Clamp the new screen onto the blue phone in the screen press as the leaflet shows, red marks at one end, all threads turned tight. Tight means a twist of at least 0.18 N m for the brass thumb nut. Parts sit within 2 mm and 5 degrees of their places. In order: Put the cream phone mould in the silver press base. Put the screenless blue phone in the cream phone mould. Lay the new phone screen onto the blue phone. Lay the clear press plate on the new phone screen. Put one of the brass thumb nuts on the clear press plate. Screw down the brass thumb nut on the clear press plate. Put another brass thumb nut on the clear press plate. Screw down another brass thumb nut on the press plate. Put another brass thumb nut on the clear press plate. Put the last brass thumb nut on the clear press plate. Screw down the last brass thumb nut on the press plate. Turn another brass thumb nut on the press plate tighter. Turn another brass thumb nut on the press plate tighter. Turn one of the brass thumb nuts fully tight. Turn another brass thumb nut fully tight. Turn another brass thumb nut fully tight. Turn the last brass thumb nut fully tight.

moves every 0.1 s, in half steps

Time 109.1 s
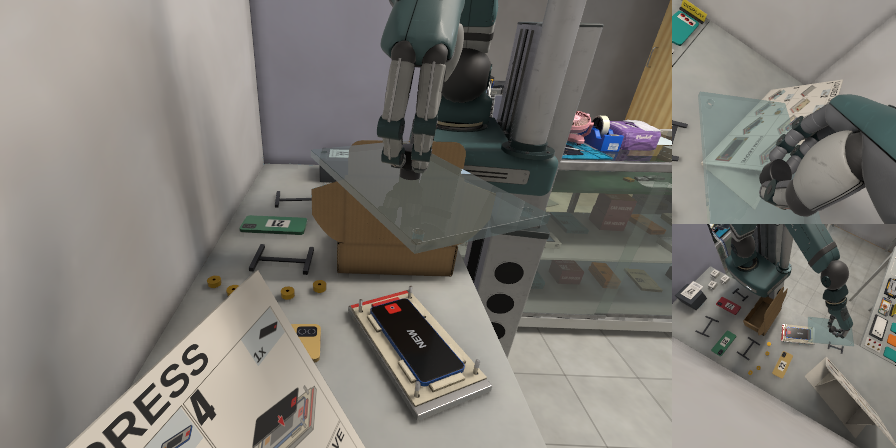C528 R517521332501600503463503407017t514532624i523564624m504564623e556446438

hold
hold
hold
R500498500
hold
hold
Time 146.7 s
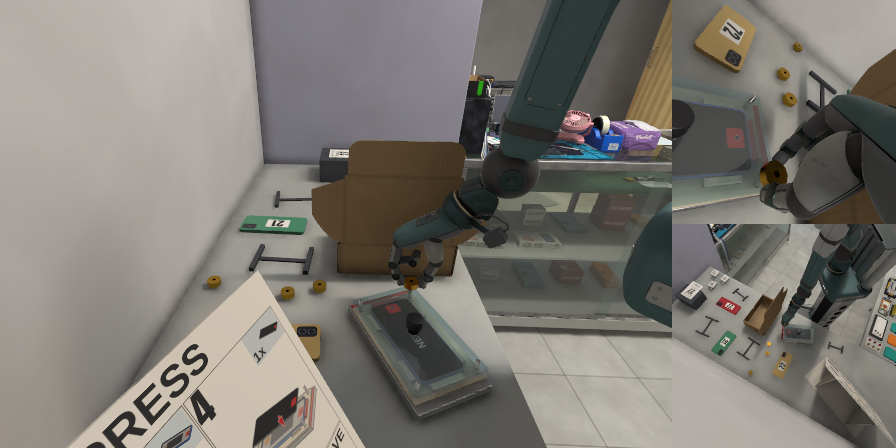C528 R533596383500600499405500532010t514529624i517564625m507545569e582458371

Rt501496500i498504500
Rt500495500i499505500
Rt497496500i503503500
Rt491500500i509500500
Rt486504500i514495500
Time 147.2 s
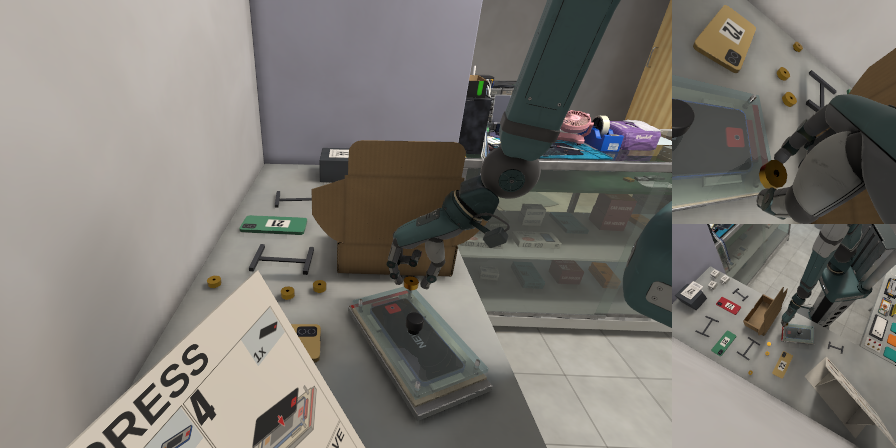C528 R533596383500600499405500532017t511524624i519568626m507545569e582458371

Rt486507500i514493500
Rt492508500i507492500
Rt501510499i499491498
Rt508512499i494488497
Rt510512499i494488497
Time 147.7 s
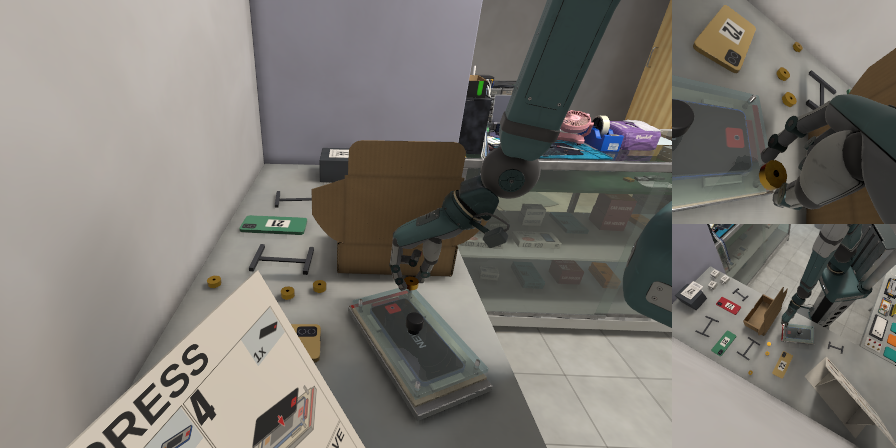C528 R533596383500600499405500532001t501535624i529559625m507545569e582458371

Rt510506500i495492498
Ri494492497
Rt510505498i494493496
Rt511506498i494492496
Rt512507497i494492496
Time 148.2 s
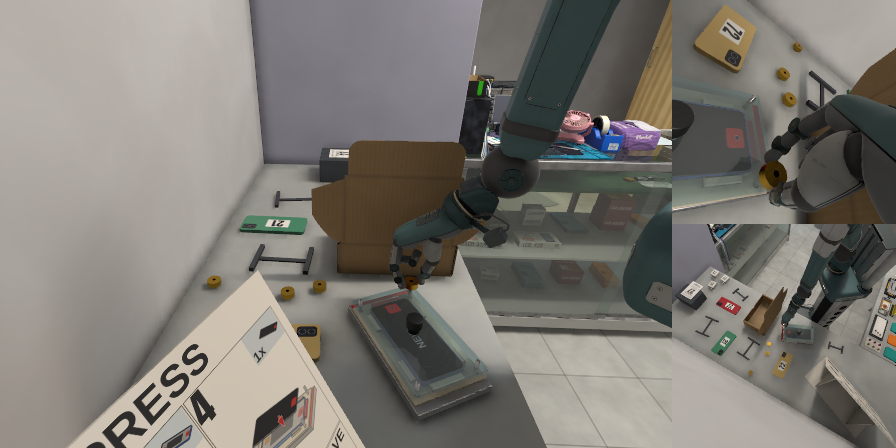C528 R533596383500600499405500532004t504533624i526560625m507545569e582458371

Rt512508497i494491496
Ri494491497
Rt510510497i495490497
hold
Rt503497500i497502500
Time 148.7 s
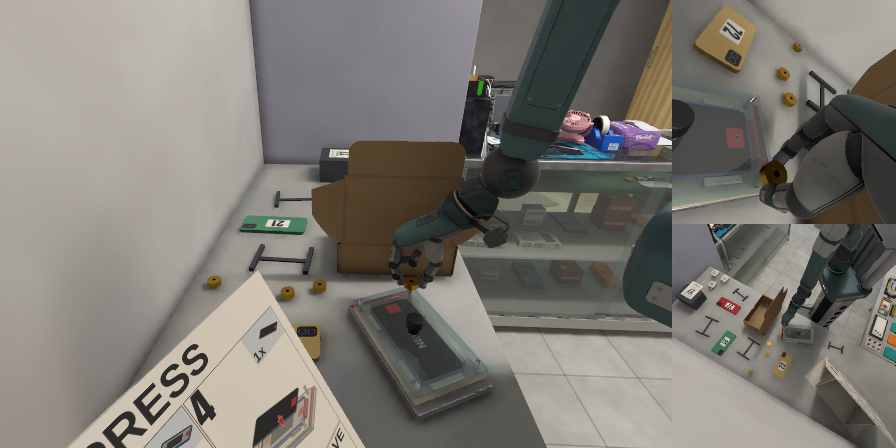C528 R533596383500600499405500532010t513529624i517564626m507545569e582458371

Rt501494500i499505500
Rt498495500i501505500
Rt493498500i507502500
Rt487503500i512497500
Rt485507500i514493500
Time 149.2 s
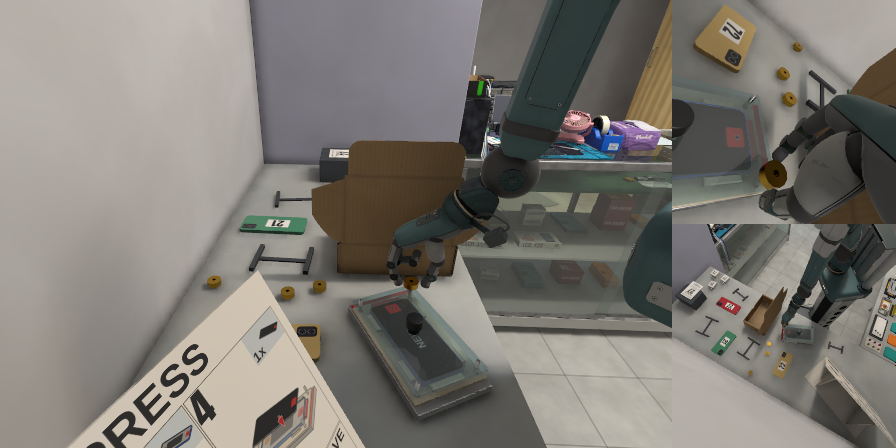C528 R533596383500600499405500532016t508525624i522568626m507545569e582458371

Rt490508500i510492500
Rt498509500i502491499
Rt506511499i495489497
Rt509512498i493488496
Rt510506499i495491497
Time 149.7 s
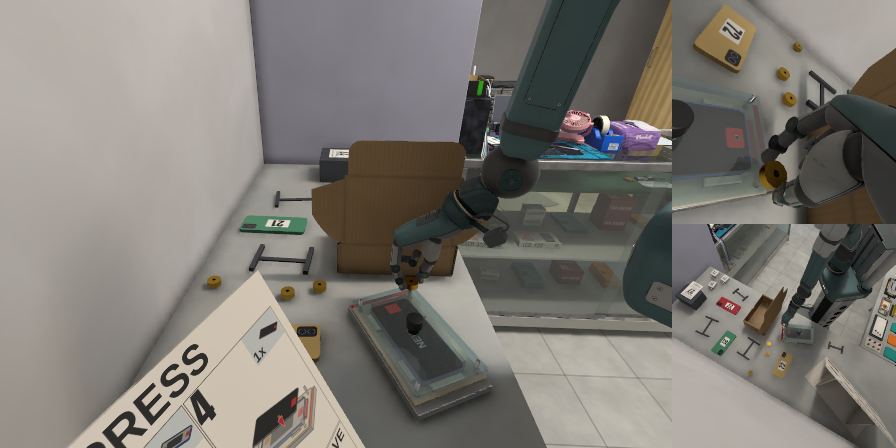C528 R533596383500600499405500532001t502535624i529558625m507545569e582458371

Ri495492497
Rt509506499i494492497
Rt510506499i493493497
Rt511507498i493492497
Rt512508497i494492496
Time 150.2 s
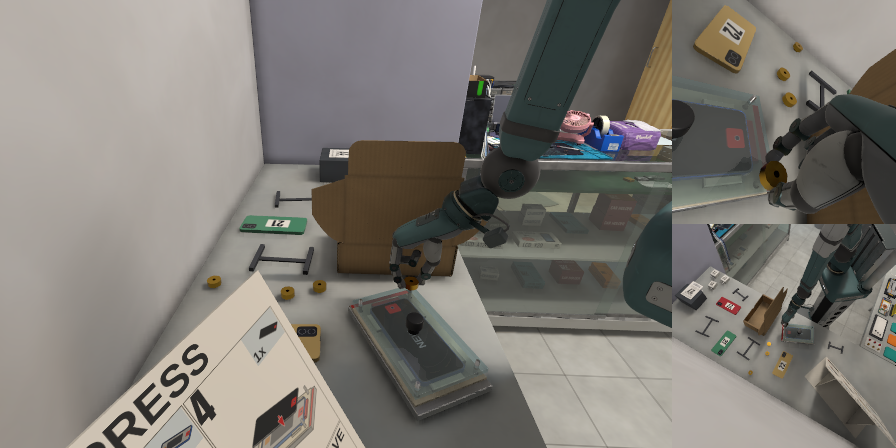C528 R533596383500600499405500532006t505532625i523562626m507545569e582458371

Rt512509497i495491496
Ri496490496
Rt509511497i497489497
Rt504498500i497501500
Rt503495500i499504500
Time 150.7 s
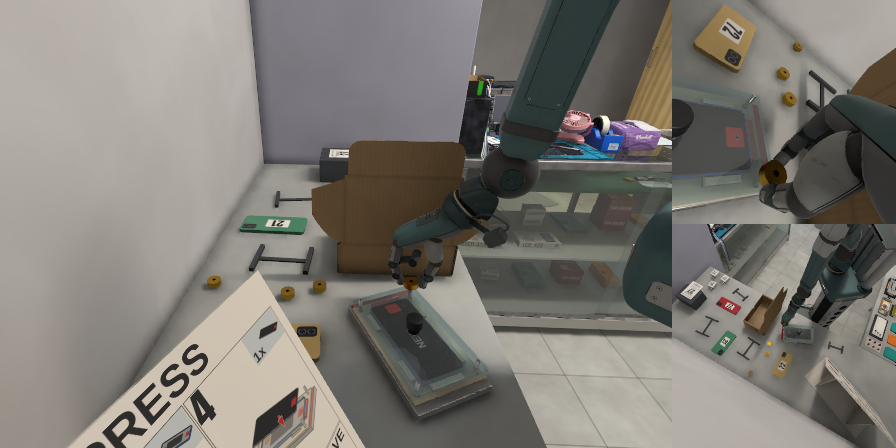C528 R533596383500600499405500532010t513529625i516564626m507545569e582458371

R500500500t501495500i500504500
Rt496497500i504503500
Rt489501500i510499500
Rt485505500i514495500
Rt487508500i513493500
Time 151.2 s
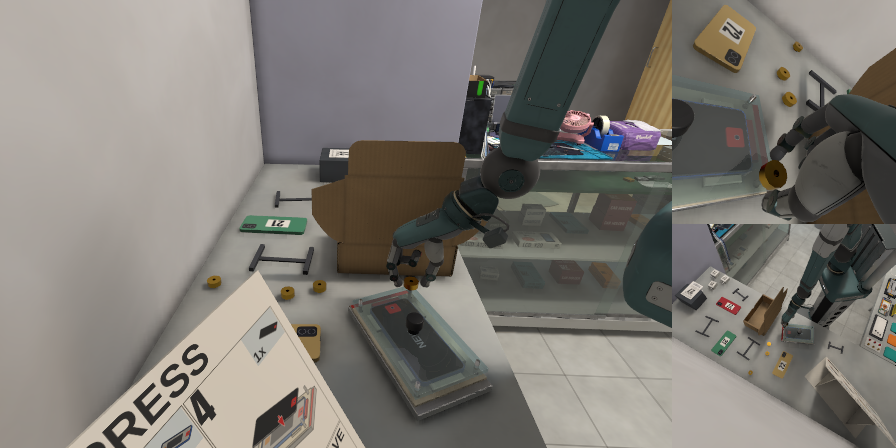C528 R533596383500600499405500532015t505526625i525567626m507545569e582458371

Rt495509499i506492499
Rt504511499i498490498
Rt509512499i493488497
Rt510507500
hold
